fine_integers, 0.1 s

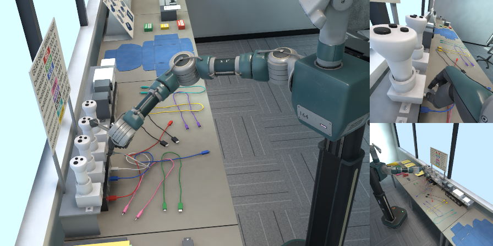R 551 -546 143, 31 -31 -90, -70 -71 0, 2, tips 13 35 123, 16 57 126, 7 45 63, -10 43 56, -22 42 51. Base. Camera 1038 721 1168, -45 -69 -57, -82 58 -5
55091,-54585,14308,26891,-11048,6110,155,1322,3480,12326,1575,5743,12600,676,4528,6301,-1001,4296,5589,-2183,4185,5085,0,0,0

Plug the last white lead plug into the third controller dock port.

55720,-54790,14321,26516,-11715,6008,0,2112,5422,11640,2085,3206,11485,672,4532,6297,-1013,4322,5573,-2146,4186,5082,16,-4,2
